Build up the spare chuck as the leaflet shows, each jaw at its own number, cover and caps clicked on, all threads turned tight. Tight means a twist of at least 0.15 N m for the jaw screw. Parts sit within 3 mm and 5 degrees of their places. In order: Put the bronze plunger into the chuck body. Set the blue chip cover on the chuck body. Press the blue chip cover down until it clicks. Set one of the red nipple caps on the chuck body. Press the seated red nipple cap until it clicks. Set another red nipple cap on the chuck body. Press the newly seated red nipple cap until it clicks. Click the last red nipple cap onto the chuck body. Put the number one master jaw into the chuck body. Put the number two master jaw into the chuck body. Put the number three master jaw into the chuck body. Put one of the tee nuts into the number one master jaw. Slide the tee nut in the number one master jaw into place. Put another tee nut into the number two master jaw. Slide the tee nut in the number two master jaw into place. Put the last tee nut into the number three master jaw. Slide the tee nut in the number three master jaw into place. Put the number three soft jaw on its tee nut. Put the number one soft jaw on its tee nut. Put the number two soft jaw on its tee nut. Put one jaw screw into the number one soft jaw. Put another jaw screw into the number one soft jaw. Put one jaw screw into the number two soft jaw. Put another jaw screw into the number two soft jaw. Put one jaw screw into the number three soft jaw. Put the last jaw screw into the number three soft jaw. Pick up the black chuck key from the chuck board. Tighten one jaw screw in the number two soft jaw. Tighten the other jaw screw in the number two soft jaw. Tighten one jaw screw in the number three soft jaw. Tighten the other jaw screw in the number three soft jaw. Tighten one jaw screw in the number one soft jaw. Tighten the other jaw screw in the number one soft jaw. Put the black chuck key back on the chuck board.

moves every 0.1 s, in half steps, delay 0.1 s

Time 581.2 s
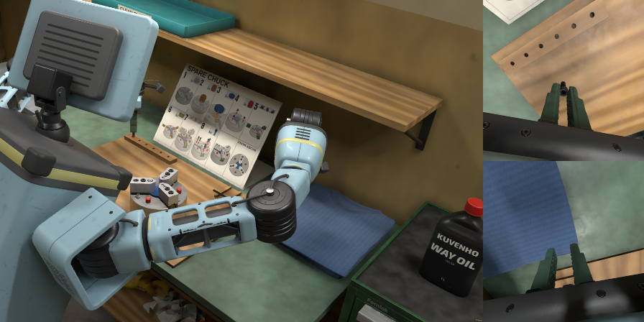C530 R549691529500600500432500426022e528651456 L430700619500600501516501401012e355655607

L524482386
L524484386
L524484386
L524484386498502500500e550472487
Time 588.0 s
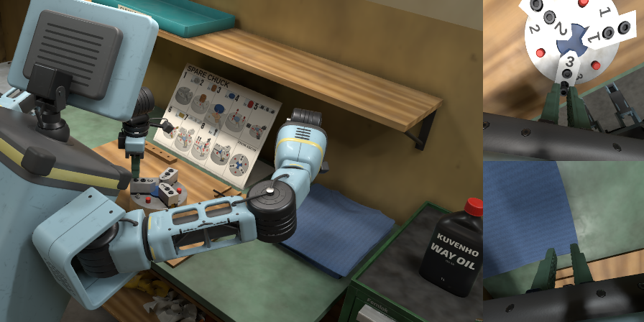C530 R549690529500600500432500426022e528650456 L445697549500600500512500401012e385646598

L500510500
L500510500
L500508500e498496500
L500508500
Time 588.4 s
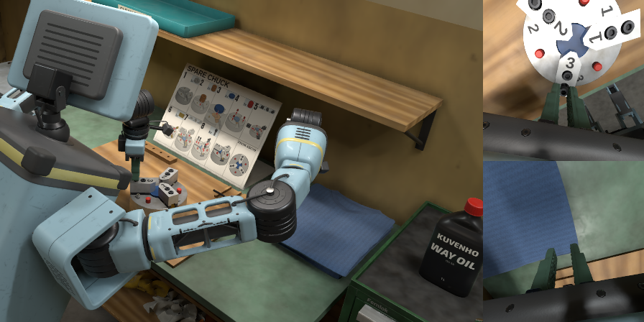C530 R549691529500600500432500426022e528650456 L445699549500600500512500401012e385647598

L500508500500500500512
L500506500
hold
hold
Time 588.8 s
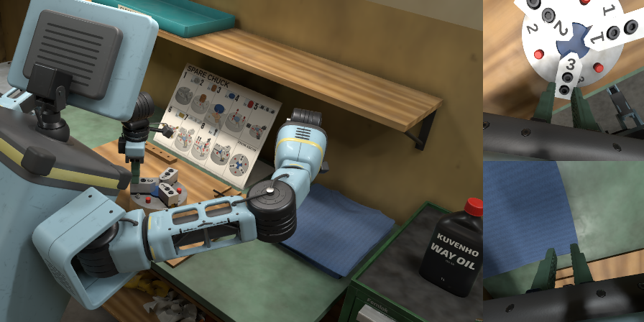C530 R549691529500600500432500426022e528650456 L445700549500600500512500401024e385647598

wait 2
R488506512500526500503 L500488500
R474514526500554500500 L496476500
R465518539500572500500 L480468508
R461520543500582498500 L464466515
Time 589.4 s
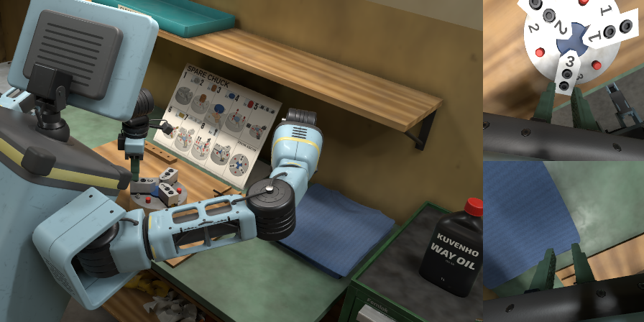C530 R546693533500600500415500447025e528650458 L444697549500600500512500401024e385646598

R457522545500588498500 L460468515
R457522545502590500500 L464476513
R459522543502588500500e489494532 L480488508
R457522543500590500500 L494496504
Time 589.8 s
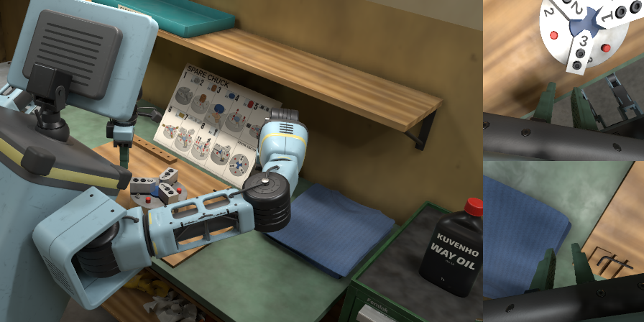C530 R537697542500600500400500510025e526651465 L436691552501600500512500401024e377644600

R459520543500590500500
R459522545500588500500
R459522545500588498500
R459522545502590498500
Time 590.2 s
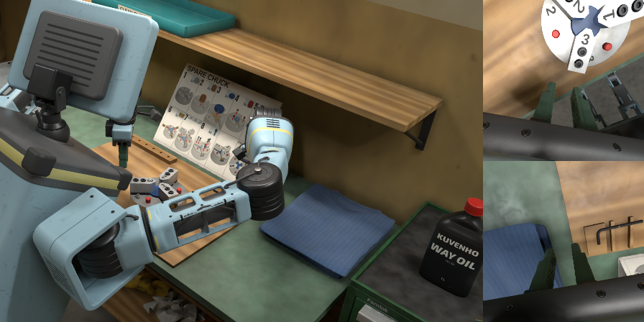C530 R527702552500600499428500569025e523651473 L436690552500600500512500401024e376644600

R459520543502590500500
R459522543500590500500
R459522545500588500500e473496547
R457522545500588500500
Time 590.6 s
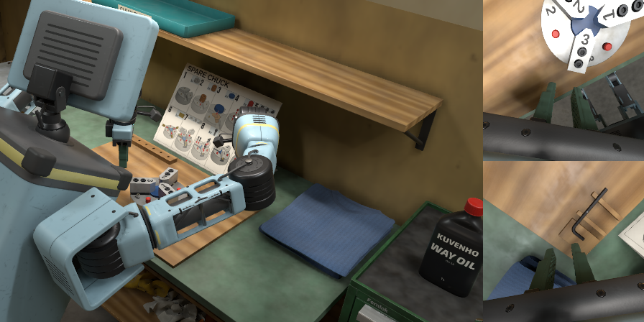C530 R518707561500600500487500599025e519652483 L436690552500600500512500401024e376644600

R459520543502588498500
R461520541502584498500
R469516533500570500500
R476512524500550500500
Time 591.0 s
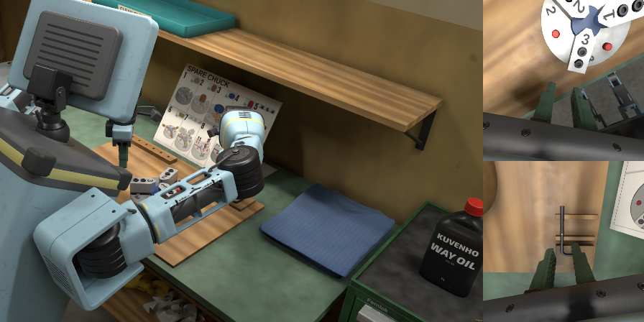C530 R509711570500600500548500588025e512652492 L436690552500600500512500401024e376644600

R488508514500526500500
hold
hold
hold
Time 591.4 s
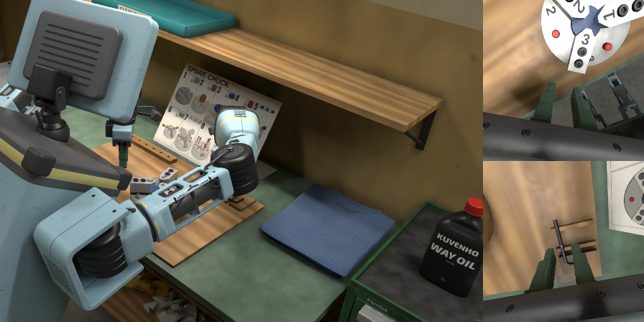C530 R507713573500600500562500578025e510653496 L436690552500600500512500401024e376644600

R496524496
R494548494502502500500
R496554496500502500500
R498544498
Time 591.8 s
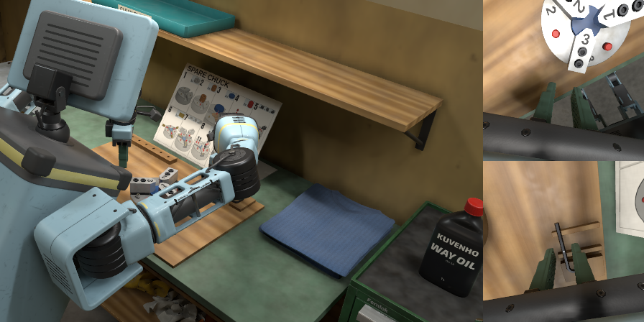C530 R506719572500600500563500578025e511655495 L436690552500600500512500401024e376644600

R498524500
hold
R500500500
R500500500500500500475
hold
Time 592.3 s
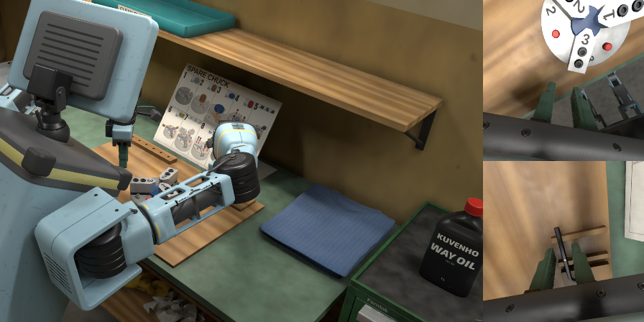C530 R506724572500600500563500578025e511658495 L436690552500600500512500401024e376644600

hold
hold
hold
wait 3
R500480500
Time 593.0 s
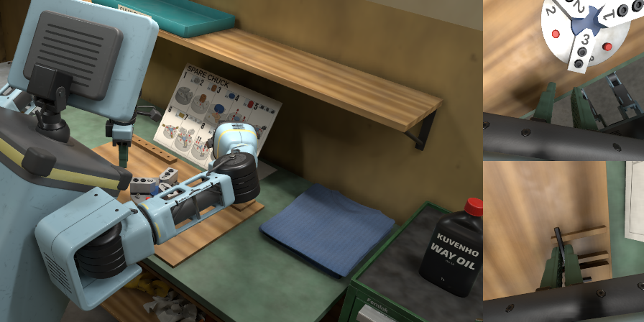C530 R506724572500600500563500578006e511658495 L436690552500600500512500401024e376644600

R498456498502496500500
R490440496504472504500
R478438494508444508500
R468448495512422510500
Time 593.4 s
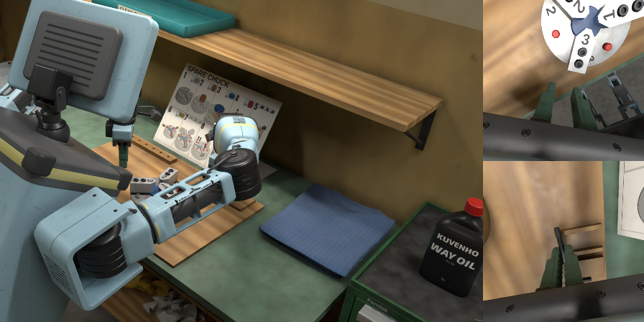C530 R505716572499600501556499583006e512654494 L436690552500600500512500401024e376644600

R462460493518406510500
R460468491522400508500
R460470491526398506500 L502498500498504500500
R460470491528398501500e519506472 L510492506496526494500
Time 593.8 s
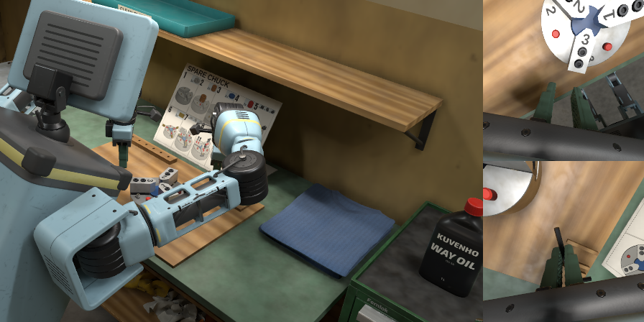C530 R497706570489599511493489599006e516653488 L436690552500600500512500401024e376644600

R460470491530400499500e517506472 L518486514492550488500
R460468493534402497500e516510476 L526482520490570480500e480522512
R460468493536402495500e516516478 L530480523492582476500
R460466491540404493500e516518478 L532476525495586472500
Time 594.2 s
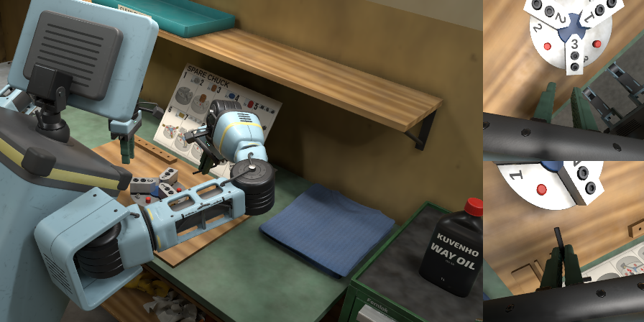C530 R488699568477595521428469562006e520655482 L440688555508599493478495403024e373647602

R460470491544406491500e516520478 L534476525497588468500
R458472493552410493500 L532474523499586466500
R458474493560412495500 L532474523503586462500
R458474495568418497500 L534474523507584460500
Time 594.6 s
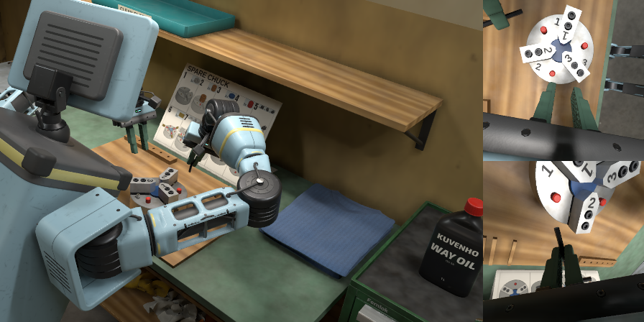C530 R479692566464588532407466489006e523659476 L446682560522596481423505436024e370655605

R460476495572426497500 L534476525509582458500e492530504
R468480495562442495500 L532474525513582454500e494528504
R478484496548460493500 L530474523517578452500e494532504
R488494498526478496500 L530476523519574450500e500532502
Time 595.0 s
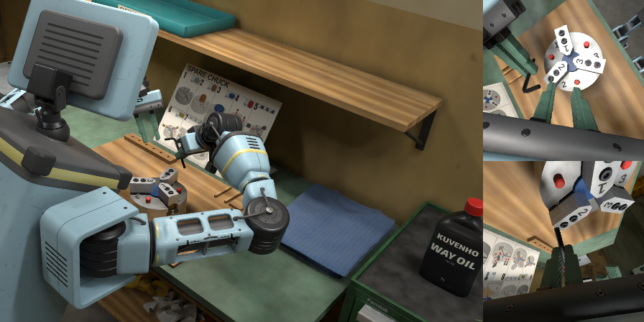C530 R471687565445569548428491431006e527671469 L454676566536588469407536493024e369662606

L530474523519570450500e506526500
L524480520517556460500
L518486514513538470500
L510492506508520482500
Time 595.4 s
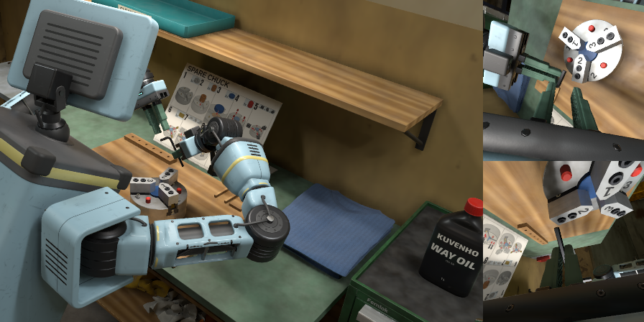C530 R470686564442564550435500424006e527674467 L460672571546579460433561542024e370668606

R498500500
hold
hold
L512518490
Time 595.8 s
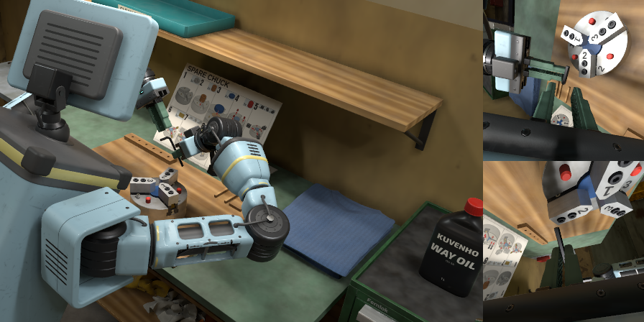C530 R469686564442564550435500424006e527674468 L461671571549576458442565550024e370670606

L524534480
L526538478
L520530482502500500500
L512518490
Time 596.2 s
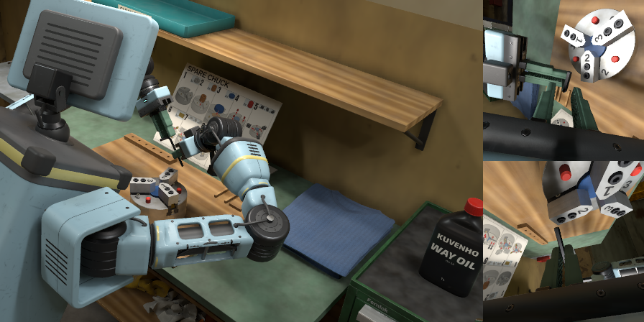C530 R469686564442565550435500424006e527674468 L465676568549576458442564550024e373672605

hold
hold
hold
L502504500
L504506498
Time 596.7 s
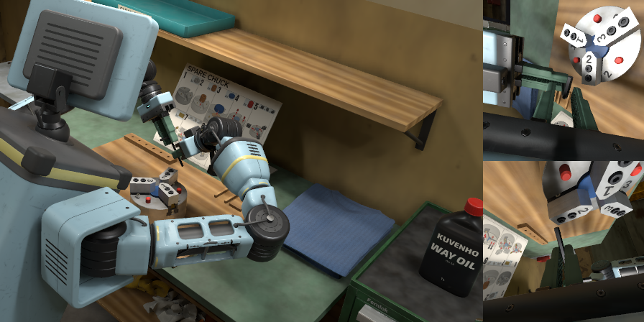C530 R469686565442565550435500424006e527674468 L466678567549577459442564550024e374673605

hold
L502502498
L500502500500500500476
hold
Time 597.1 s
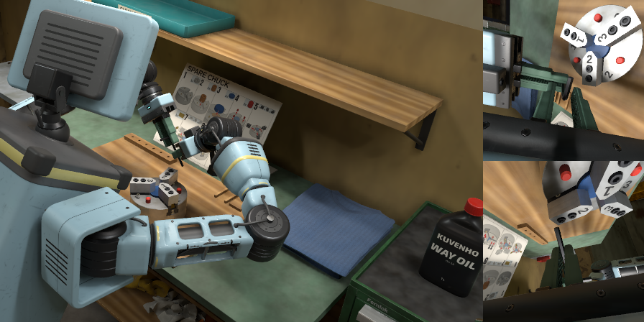C530 R469686564442565550435500424006e527674468 L467679567549577459442564550024e374674605

hold
hold
hold
hold
R500500500500500500516
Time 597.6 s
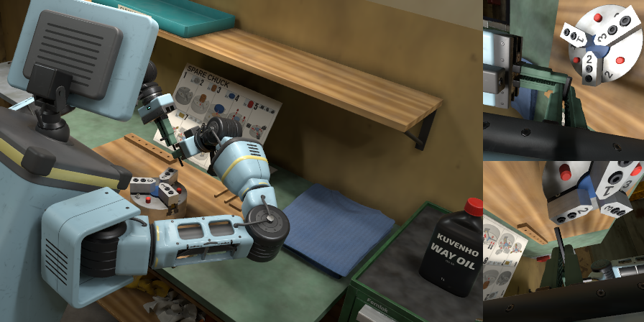C530 R469686564442564550435500424006e527674468 L467679567549577459442564550006e374674605

hold
hold
hold
R510490492
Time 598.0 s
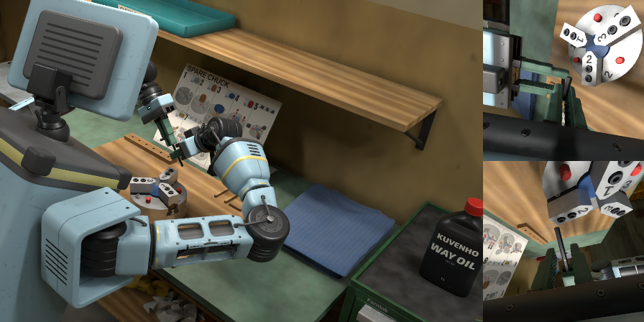C530 R469686564442564550435500424022e527674468 L467679567549577459442564550006e374674605

R526470478
R545458463498500498500
R561458455496500496500
R579472455490500488500 L500498500
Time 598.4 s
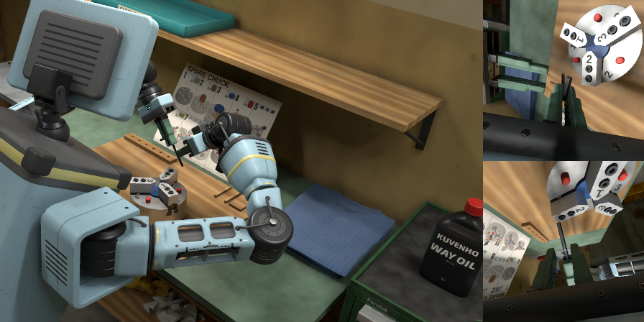C530 R477679559443565549435500424022e529672463 L467679567549577459442564550006e374674605

R593500458480500478500 L500494500
R603520460475500472500 L502484500494490508500
R607528460473500468500e502468488 L504468498484470520500e516462496
R609526458471500469500 L506468494477448534500e514452496
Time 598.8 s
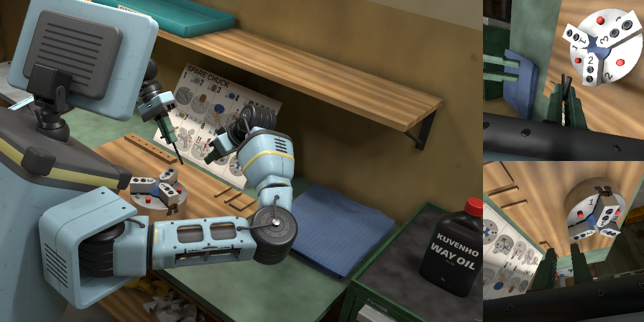C530 R497680550455580539435500424022e530667457 L467677567548578459436563544006e375673605

R609524458473500468500 L508486492469428545500e518458494
R609526458473500468500 L510502494465416551500e520464492
R611524458471500469500 L510506494465410553500e522464490
R609522460473500468500 L510504494467410551500e524464488
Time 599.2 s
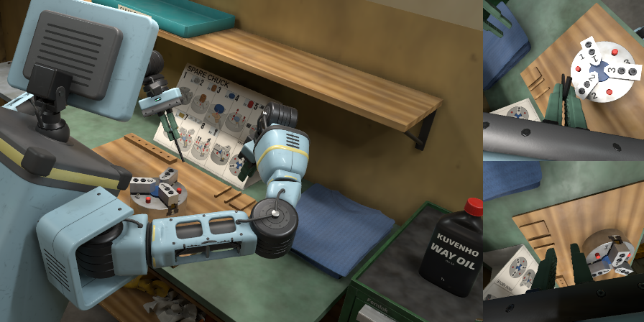C530 R521685541475594521435500424022e530661456 L469674565542584465409540487006e379663603

R607522460473500468500 L508506494469406549500e522466488
R595518464475500470500 L508504492473404545500e520464486
R572514473482500478500 L510506492475402544500e522464484
R544510485490500486500 L510506494477402542500e524464482
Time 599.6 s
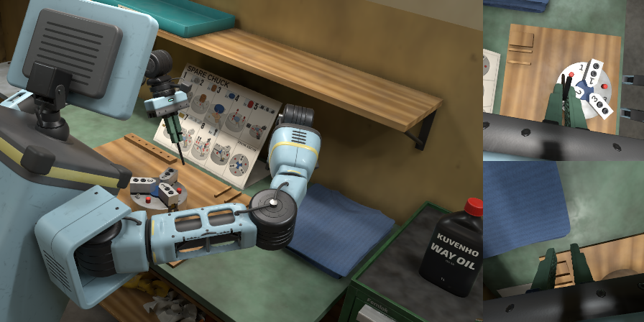C530 R543689533495600504435500424022e529657458 L471675563534590472435500424006e384655601

R520506494 L508506494479400540500e522468482
L508502492481398536500e522464480
R498502500498500498500 L508506492483398534500e524464478
L510504494487398532500
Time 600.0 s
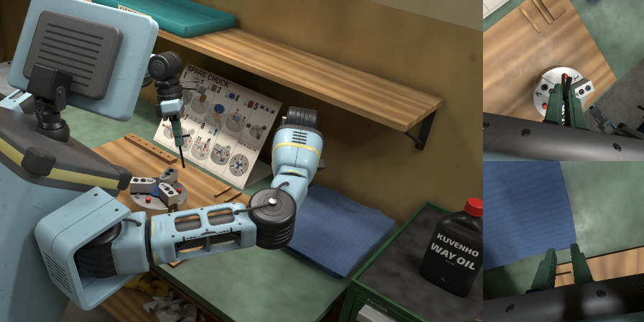C530 R547690531500600500435500424022e529657458 L473677562524595480509477403006e389648596

R500500502500500500500 L510504494489396530500
L508504494491394528500
L508504494492394526500e523468472
L508504494496394524500e523464468
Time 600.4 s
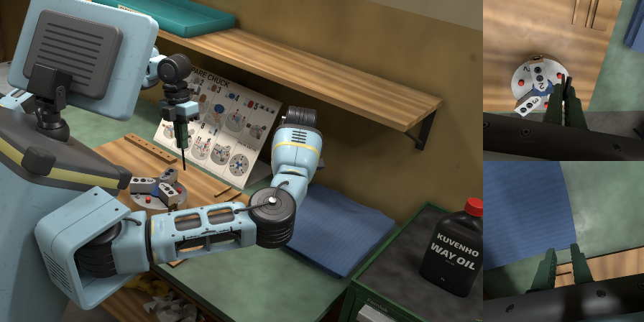C530 R547690531500600500435500424022e529657459 L475678561515598487579480441006e394641591

L510504494498392524500e525466464
L510504492500392520500e525470464
L508504494504394518500e525474464
L506502494506406514500e523476466
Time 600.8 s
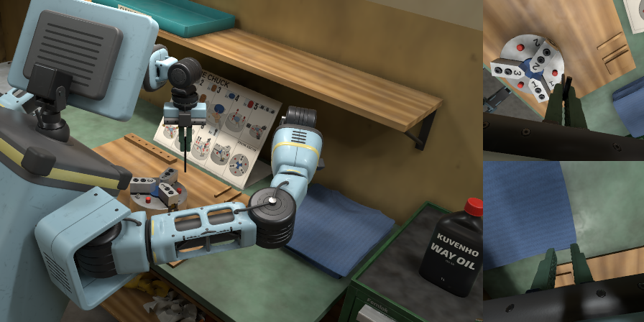C530 R547691531500600500435500424022e529657459 L477679559506600495598495517006e400634583

L506502496506426510500
L504502498504454506500
L502500498500480502500
L500500500
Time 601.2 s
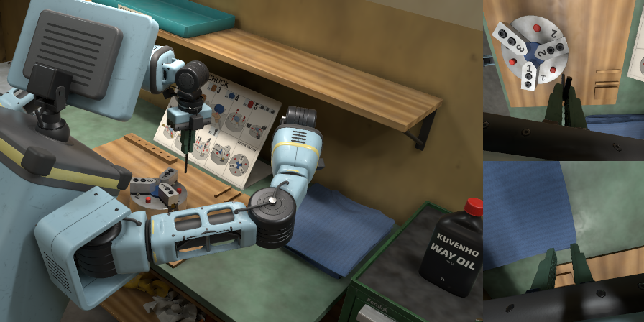C530 R547690531500600500435500424022e529657459 L478679558500600500580500560006e404631578

hold
hold
L472508513
L444514525
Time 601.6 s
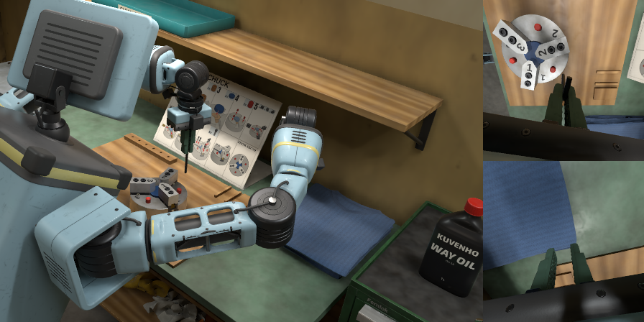C530 R547690531500600500435500424022e529657459 L477679558500600500580500561006e404631578

L431508531e437490543
L436502527
L462500515
L488500504500498502500
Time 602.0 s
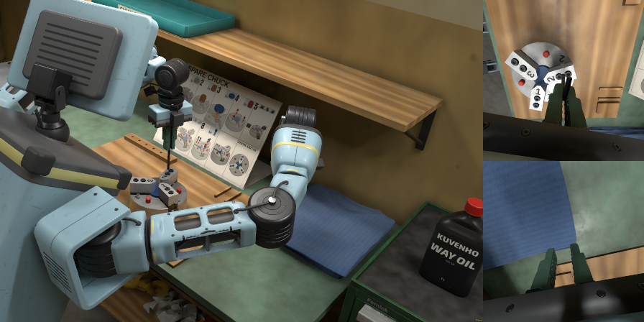C530 R546690532500600500435500424022e529657459 L464681564500600500579500561006e391629586

L500500500500494502500
L500500500500490500500
L500500500
hold
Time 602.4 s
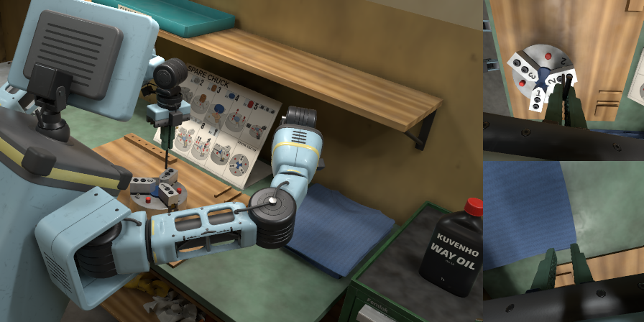C530 R547690531500600500435500424022e529657459 L463681564500600500576500564006e390629587

hold
hold
L512502506500506500500
L522504510500512500500
L518504508500514500500
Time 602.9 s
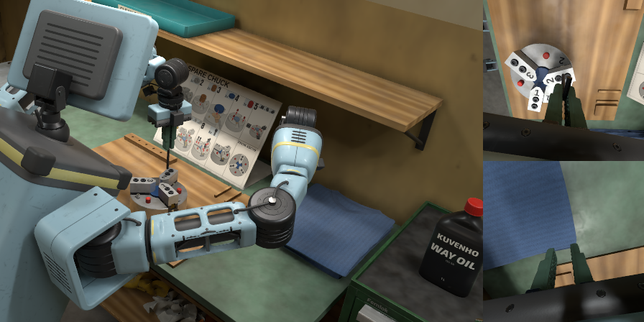C530 R546690531500600500435500424022e529657459 L465681565500600500578500562006e391630587

L510502504502514500500
L504502502502510500500
L500504500
L500506500
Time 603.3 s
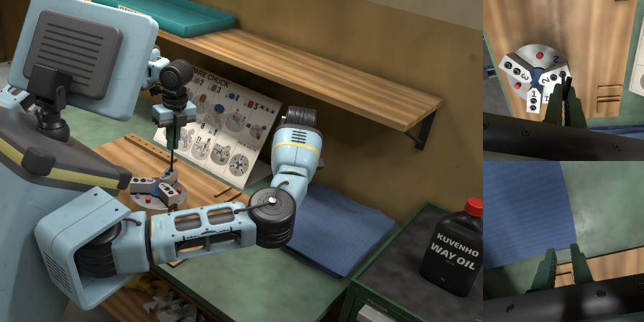C530 R546690531500600500435500424022e529657459 L467682566500600501583500555006e393631586

L500506500
L500506500498510500500
L500506500498520500500
L500506500500516500500
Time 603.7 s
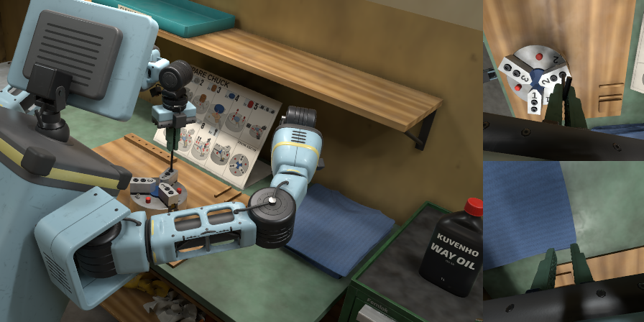C530 R546690531500600500435500424022e529657459 L467683566500600500586500551006e393632587

hold
hold
L500502500498496500500
L500500500498490500500
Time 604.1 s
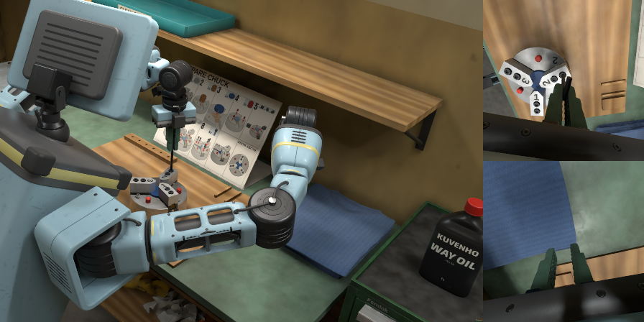C530 R546690531500600500435500424022e529657459 L467683566500600501588500547006e393632587

L500500498500488500500
L500502498500490500500
L500502498500498500500
L500502498500506500500
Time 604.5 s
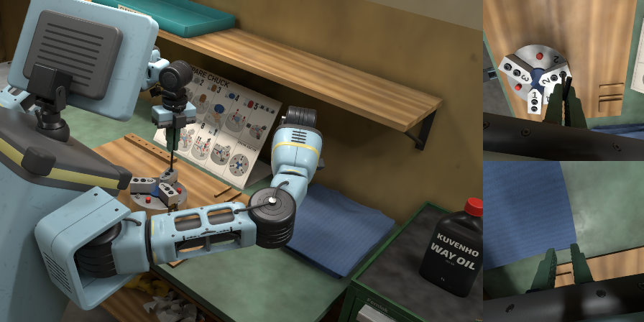C530 R546690531500600500435500424022e529657459 L467683566500600500585500553006e393632587

L500500498500508500500e500494496
L502500498
L500500498500496500500
L500502500500490500500
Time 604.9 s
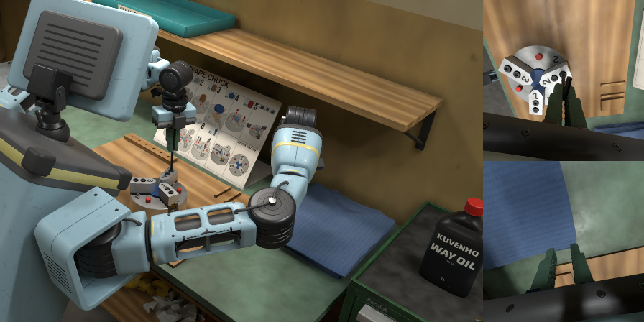C530 R546690531500600500435500424022e529657459 L467683565500600500586500550006e393631586

L500502502500500500500
L500502502498514500500
L500500500500514500500
L500500500500506500500
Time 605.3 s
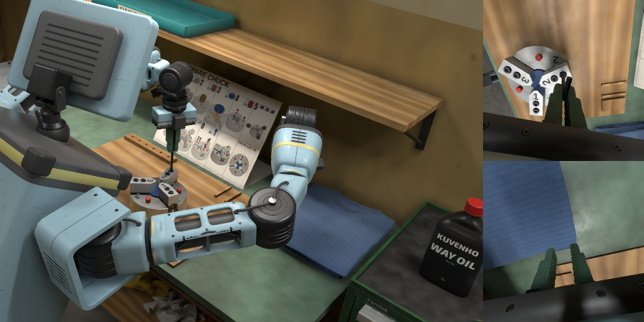C530 R546690531500600500435500424022e529657459 L467683566500600500588500548006e393632587

hold
hold
L500500500500546500500
L502500500500592500500e504518508
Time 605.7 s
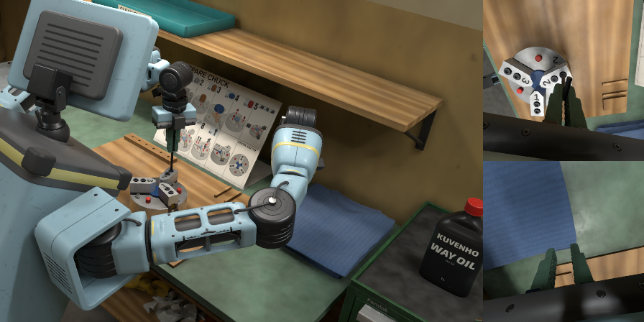C530 R546690531500600500435500424022e529657459 L467683566500600500590500543006e393632587

L502500500500608500500
L502500500500610500500
L502502500500610500500e508520506
L502502500498610500500
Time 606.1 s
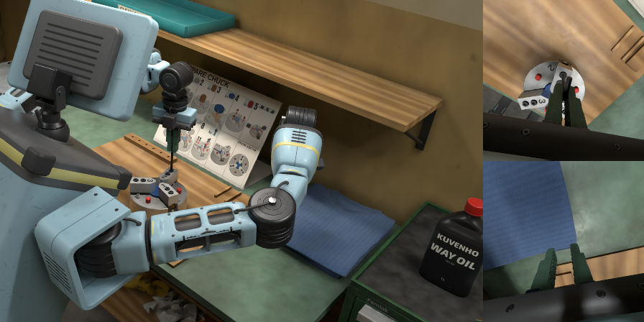C530 R546690531500600500435500424022e529657459 L467683566500600500593500463006e395637589

L502502498500610500500
L502502498500610500500e504516504
L500500498500610500500
L500500498500610500500
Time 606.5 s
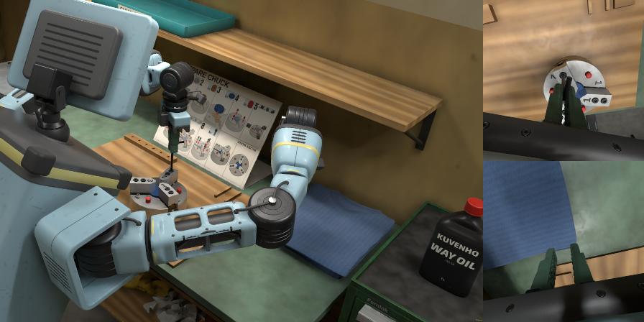C530 R546690531500600500435500424022e529657459 L468684565500600500537500407006e396641590

L500500498498610500500e504516504
L500500498498612500500
L500500498500610500500
L500500498500610500500e502512502
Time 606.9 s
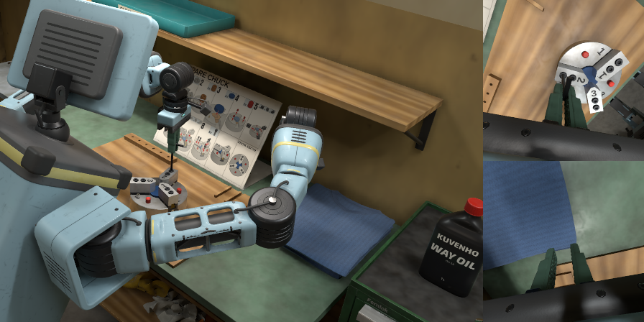C530 R546690531500600500435500424022e529656459 L468684565500600500456500410006e397645591

L500500498500610500500
L498500498500610500500
L498500498498610500500e504512502
L498500498498612500500
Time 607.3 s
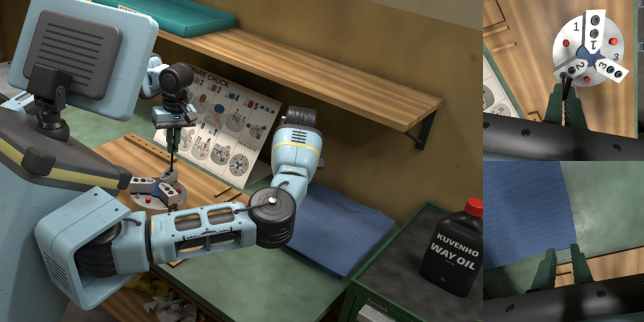C530 R547690531500600500435500424022e529657459 L467684565500600501404500472006e398648591

L498500498498612500500
L498500498498612500500e500508502
L500502500498610500500e494488500
L500500500500610500500
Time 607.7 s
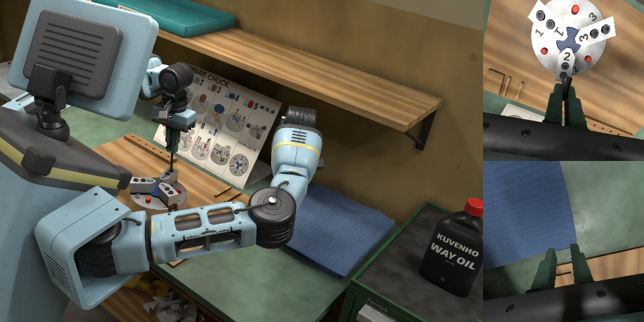C530 R547691531500600500435500424022e529657459 L467684565500600500415500553006e398650592

L498500500500610500500e498504502
L500500500498610500500
L500500502498610500500
L500500502498604500500e500508502
